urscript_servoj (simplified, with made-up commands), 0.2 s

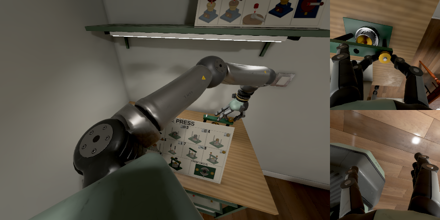R joints -22 18 -29 43 5 -15 148, 67 -350 375, 9 -12 -99, -43 -90 7, 126, tips 0 -75 145, 23 74 147, 0 74 147, -23 74 147. L joints 107 13 -137 46 -68 41 -100, 707 259 1010, 0 -1 -100, 72 -70 1, 24, tips 0 21 145, 23 -86 142, 0 -20 146, -23 -78 145. Torso joints 763. Base. Head 58 41. Camera 100 71 1499, 41 64 -65, 84 -54 0
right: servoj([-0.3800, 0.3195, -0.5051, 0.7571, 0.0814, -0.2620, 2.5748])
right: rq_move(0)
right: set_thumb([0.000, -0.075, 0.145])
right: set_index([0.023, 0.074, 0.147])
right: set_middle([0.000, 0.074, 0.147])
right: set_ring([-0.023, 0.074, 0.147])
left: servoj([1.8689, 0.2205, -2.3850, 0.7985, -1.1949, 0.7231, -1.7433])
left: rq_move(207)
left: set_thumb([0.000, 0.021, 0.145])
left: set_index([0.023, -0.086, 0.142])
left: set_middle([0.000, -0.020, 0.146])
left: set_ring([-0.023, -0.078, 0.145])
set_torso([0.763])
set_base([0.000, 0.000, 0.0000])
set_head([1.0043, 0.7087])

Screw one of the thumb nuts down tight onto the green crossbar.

right: servoj([-0.3780, 0.3183, -0.5055, 0.7519, 0.0815, -0.2591, 2.5747])
left: servoj([1.8766, 0.2174, -2.4042, 0.8103, -1.1795, 0.7353, -2.2202])
left: rq_move(237)
left: set_thumb([0.000, 0.008, 0.140])
left: set_middle([0.000, -0.001, 0.139])
set_base([0.000, 0.000, 0.0001])
set_head([1.0022, 0.7087])
